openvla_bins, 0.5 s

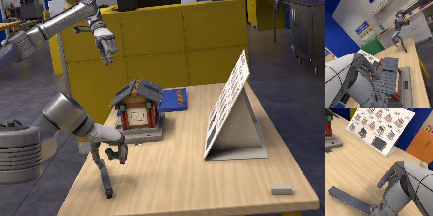R -146 155 1314, 4 86 51, 97 -15 18, 28, tips 14 20 134, 16 82 135, 7 47 81, -11 44 71. L -220 -191 1846, 23 97 2, -41 7 91, 28, tips 14 -20 134, 16 -82 135, 7 -47 80, -11 -43 71. Base. Camera 536, -11 -96 -27

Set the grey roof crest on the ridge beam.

129 129 128 128 128 128 70 128 128 128 128 128 128 128 128 128 128 128 128 129 129 128 128 128 128 69 128 128 128 128 128 128 128 128 128 128 128 128 111 126 128
